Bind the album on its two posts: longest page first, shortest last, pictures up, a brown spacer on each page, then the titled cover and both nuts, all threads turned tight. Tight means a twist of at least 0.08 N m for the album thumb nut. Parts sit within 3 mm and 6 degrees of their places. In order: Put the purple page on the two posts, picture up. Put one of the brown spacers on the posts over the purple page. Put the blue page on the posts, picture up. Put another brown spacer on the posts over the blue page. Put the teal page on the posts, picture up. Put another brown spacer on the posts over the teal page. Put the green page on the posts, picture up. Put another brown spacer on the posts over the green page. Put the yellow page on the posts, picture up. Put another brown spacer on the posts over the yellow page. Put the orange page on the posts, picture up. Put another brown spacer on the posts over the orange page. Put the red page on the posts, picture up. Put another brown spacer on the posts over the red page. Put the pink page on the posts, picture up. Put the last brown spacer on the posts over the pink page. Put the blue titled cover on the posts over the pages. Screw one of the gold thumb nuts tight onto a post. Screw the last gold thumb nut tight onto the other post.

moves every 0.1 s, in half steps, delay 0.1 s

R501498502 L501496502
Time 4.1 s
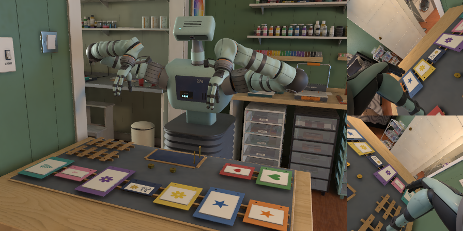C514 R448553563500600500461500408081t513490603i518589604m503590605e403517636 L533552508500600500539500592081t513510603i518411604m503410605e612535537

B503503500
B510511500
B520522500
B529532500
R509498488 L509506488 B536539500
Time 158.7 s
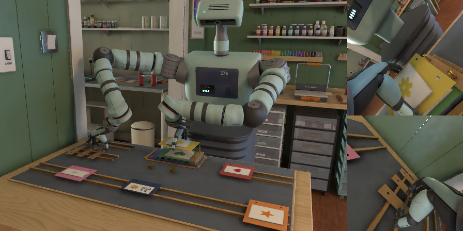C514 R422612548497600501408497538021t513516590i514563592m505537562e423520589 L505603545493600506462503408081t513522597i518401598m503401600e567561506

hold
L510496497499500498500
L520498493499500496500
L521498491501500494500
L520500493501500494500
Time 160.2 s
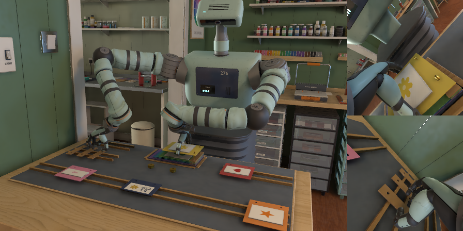C514 R422612548497600501408497538021t513516590i514563592m505537562e423520589 L509607543497600506462505408081t513522597i518401598m504401600e569562506

L504498502
hold
hold
L501498502
L501502502
L503504500
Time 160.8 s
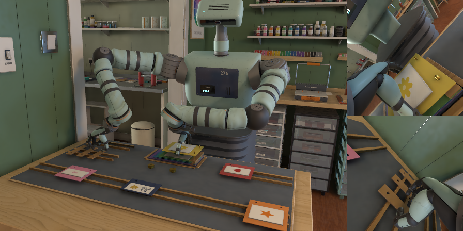C514 R422612548497600501408497538021t513516590i514563592m505537562e423520589 L509607543497600506462505408081t513522597i518401598m504401600e569562506

hold
hold
hold
R501502502 L504504502
R501508502 L504510502499500498500
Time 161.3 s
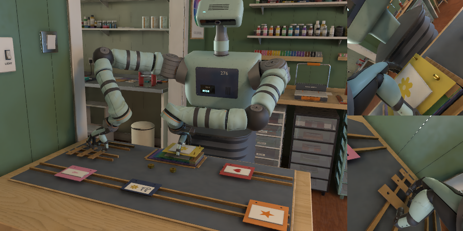C514 R422612548497600501408497538021t513516590i514563592m505537562e423520589 L509608543497600506462504408081t513522597i518401598m503401600e569563506

R503514500 L501512502
R503520500 L501512502497500500500
R503516500 L503506500
R503510500
hold
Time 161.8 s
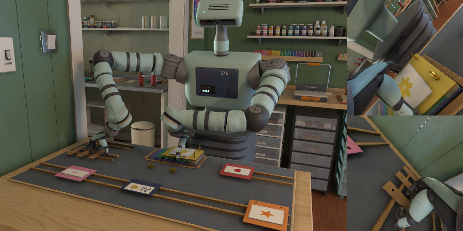C514 R422617548497600501408497538021t513516590i514563592m505537562e423523587 L509612543498600505462504408081t513522597i518401598m503401600e569565507

hold
hold
Rt501505500i500495500 Lt500498501i500501501m500501500
Lt500499500i500500501m500500501
Ri501495500 Lt499501499i500499499m500499499
Ri500495500 Lt499503498i500499498m500498498
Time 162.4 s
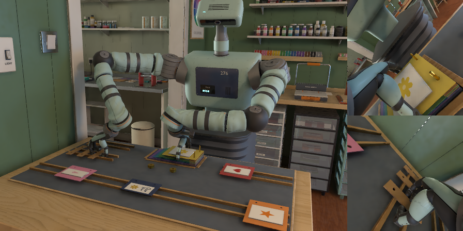C514 R422618548497600501408497538014t514520590i514558592m505537562e423523587 L509612543498600505462503408081t513522597i518399598m504399600e569565507

Rt500501500i501495500 Lt499503498i500498498m500498498
Rt500502500 Lt501503498i500497498m500497498
Rt500499500i500499499 Lt501502499i500496498m500497498
Rt500501499i500497498m500500498 Li500498498
Rt500502499m500500497
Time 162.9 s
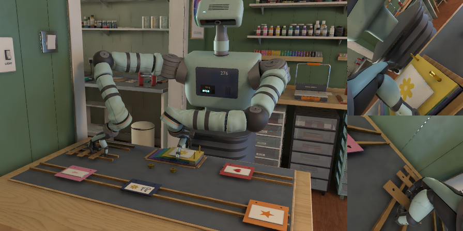C514 R422618548497600501408497538013t514521591i515555592m505537562e423523587 L509612543498600505462503408081t513526594i518396596m503396597e569564507

Rt501504499i501496499
Rm500500497
Rt500503499
Rm500500497 L503490500
Ri500495499 L503480500
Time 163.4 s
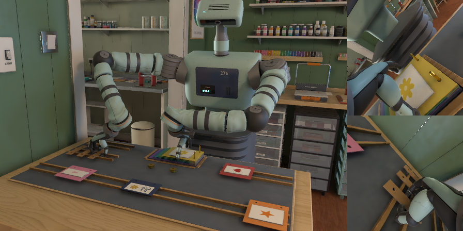C514 R422618548497600501408497538011t515522590i515555592m505537558e423523587 L509611543498600505462503408081t513526595i518396595m503395596e569564507

L506466495500496500500
Rm500500498 L511450484500492500500
R502490503 L522446466500484500500
R504482502 L535452443500474500500
R510470500 L543464427501468502500
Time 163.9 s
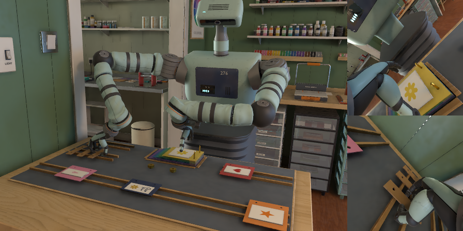C514 R422616548497600501408497538011t515523590i514555592m505537555e423522587 L513600535497600504474503404081t513526595i518396594m503395596e577557500

R522454499 L547478416501466502500
R539444498 L548490415501464502500
R559444495 L548496415500462500500
R575454493 L550498414500462500500
R590468492 L549498412498462501500
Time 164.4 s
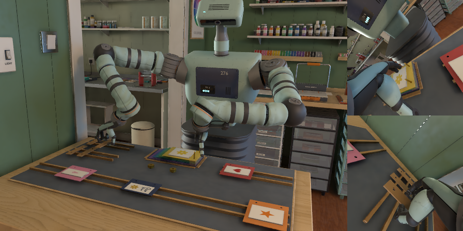C514 R434604547497600501408497538011t515523590i514555592m505537555e425515585 L526597512494600503508504400081t513526595i518396594m503395596e599555494

R597482491 L547498414498462501500
R601492491 L548498415498462501500
R602496492 L548498415498462501500
R602498492 L547498414498462501500
R604498491 L547496414498462501500
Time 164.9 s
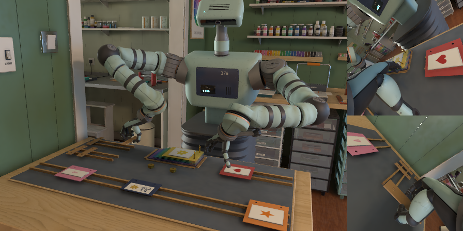C514 R461601544496600501408496538011t515523590i514555592m505537555e435518567 L539597487492600501544504410081t513526595i518396594m503395596e615553495

R604498491 L548496415497462500500
R602500492 L547496416497462500500
R602500492 L547498416498462501500
R601498491 L546498415498462501500
R600498492 L545500418497462500500
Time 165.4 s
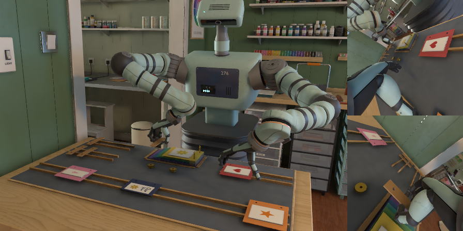C514 R490601541496600501408496538011t515523590i514555592m505537555e453524548 L552597463492600497573504432081t513526595i518396594m503395596e623552496

R600498492e577532456 L542510420497464500500
R600498492 L540526421497464500500
R591502494 L535540430497468500500
R576504494 L529548445497474500500
R553506497 L519546463497482500500
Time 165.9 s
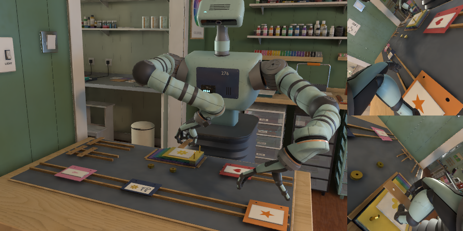C514 R515602539496600502408496538011t515523590i514555592m505537555e475531538 L563606442493600494590504457081t513526595i518396594m503395596e619554496

R530506500 L508532481497490500500
R514504502 L499516496
hold
hold
L501496504
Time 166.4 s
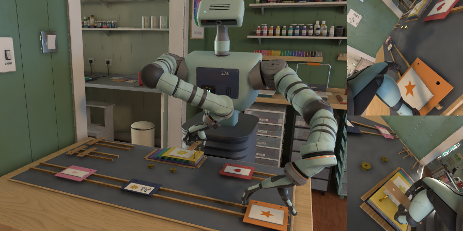C514 R520604539497600501408496538011t515523590i514555592m505537555e479532537 L564611439494600493592503462081t513526595i518396594m503395596e617556496

hold
hold
L498496504
R495498504 L495494504
L495494504
R497498502
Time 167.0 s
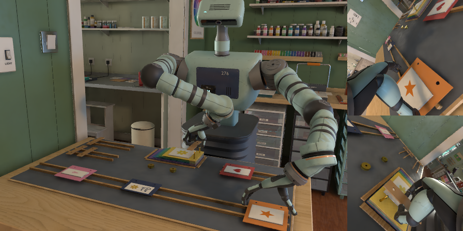C514 R519604539497600501408496538011t515523590i514555592m505537555e478532538 L564611439494600493592503461081t513526595i518396594m503395596e616556496

hold
hold
R512502499501500502500
R522504496504498505500
R516502498
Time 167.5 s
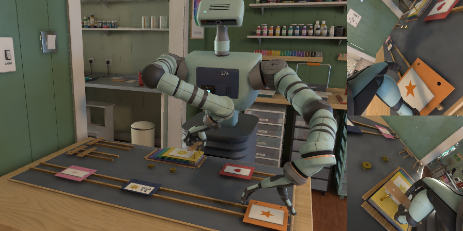C514 R522604538495600503407494538011t515523590i514555592m505537555e482533537 L564611439494600493592503461081t513526595i518396594m503395596e616556496

R506502501
R500504503
R497504502
R498502501
R500502503
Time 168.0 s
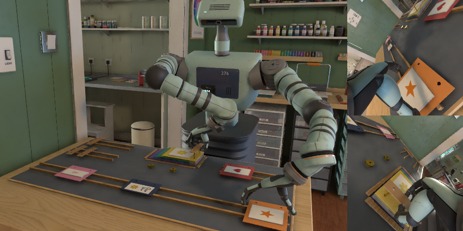C514 R522606538495600503407494537011t515523590i514555592m505537555e483533537 L564611439494600493592503461081t513526595i518396594m503395596e616556496

hold
hold
R498498501
R498500501
R500500503
